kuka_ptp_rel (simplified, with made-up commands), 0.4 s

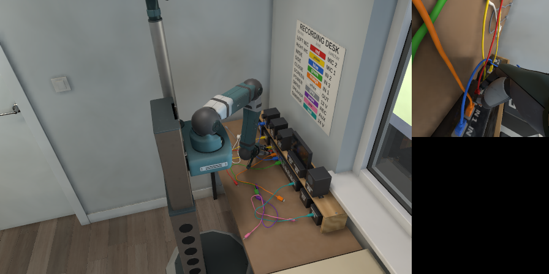R joints -40 86 109 -80 -75, 452 290 42, 88 -2 -48, -1 100 -7, 0, tips 16 37 124, 16 58 125, 6 45 62. Torso joints 772. Base. Camera -81 -1004 1219, 11 79 -60, 98 -20 -9

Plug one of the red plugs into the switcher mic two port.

PTP_REL {A1 0.02, A2 -0.14, A3 0.02, A4 0.33, A5 -0.18}
GRIP(0.5)
